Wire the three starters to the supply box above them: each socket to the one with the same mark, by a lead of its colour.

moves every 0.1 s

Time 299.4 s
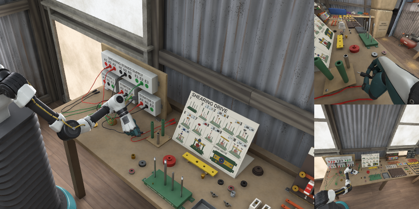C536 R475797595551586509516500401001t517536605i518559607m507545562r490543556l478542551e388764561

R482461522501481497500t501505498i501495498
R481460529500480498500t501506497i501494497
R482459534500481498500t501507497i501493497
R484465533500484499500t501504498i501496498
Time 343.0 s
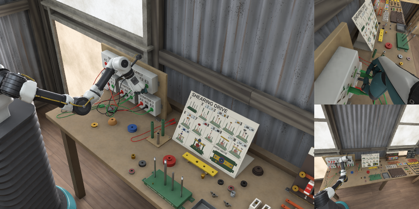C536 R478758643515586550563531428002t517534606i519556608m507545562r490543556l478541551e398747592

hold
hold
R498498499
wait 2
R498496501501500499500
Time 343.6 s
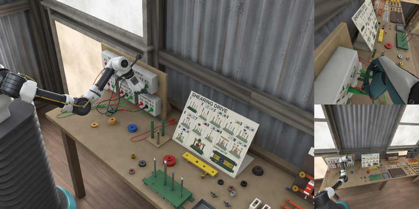C536 R478758642515586550563531428002t517534606i519556608m507545562r490543556l478541551e398747592

R498495502
R499496502501500499500
R499497502
R500498502
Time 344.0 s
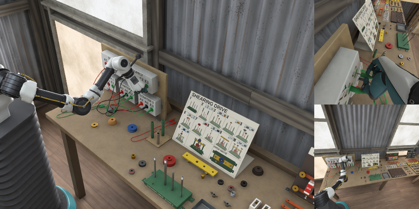C536 R478757643516585551563531429002t517534606i519556608m507545562r490543556l478541551e398747592

R501498502
R501497502
R501497502
hold
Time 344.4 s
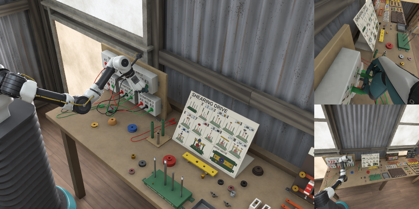C536 R479757644516585550563531429002t517534606i519556608m507545562r490543556l478541551e398747594

hold
hold
R500498501t502512494i502488493m500500501
R501498502t503520488i504481487r500499501l500500501
R501498503t504525483i505477482
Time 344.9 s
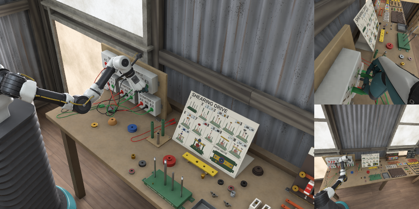C536 R479757645516585551563531429001t517535606i519556607m507545563r490543556l478541551e398746595

R501499504
R501498505t505526483i506476482r500501499l500500499
R501498506m500500499
R501498506i506476481
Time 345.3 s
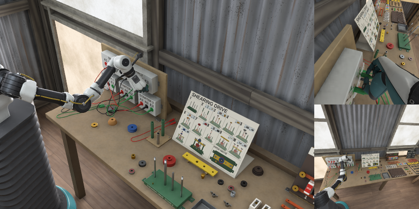C536 R480757646516585550563531429000t517536606i518557608m507545563r490543556l478541551e398746596

R502498507
R502498508
R503498509
R503499510
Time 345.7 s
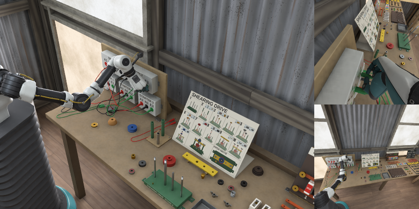C536 R480757646516585550562531428000t516536606i518557608m507545562r490543556l478541551e398745598

R503498511
hold
hold
R500498505
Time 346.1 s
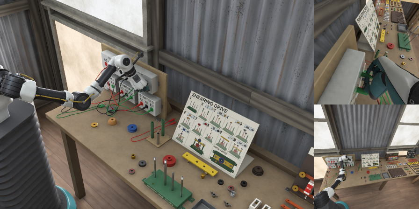C536 R481757647516585550562531428000t516537605i518557608m507545562r490543556l478541551e398744599

R499498503
R499498501
R498498500
R498498499
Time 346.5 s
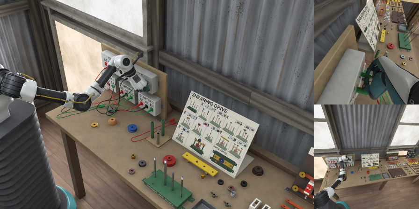C536 R481757647516585551563531429000t517536606i518557608m507545562r490543556l478541551e398745598

Rt503519488i504480487
Rt501507496i502492496
R498497500t500499500i500501500
R495497497t499497500i499503500
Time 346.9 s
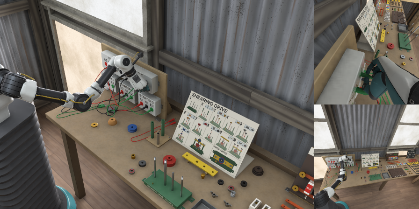C536 R481757647516585551563531429002t517535606i519559609m507545562r490543556l478541551e398745597

R491497492t500495500i499504499
R488497488t500494501i499505499m500499505r500498504l501499504
R487496487t501497500m500499506r500499503l500499503
R486496488500500499500i500502500m500500507r500498507l501498506
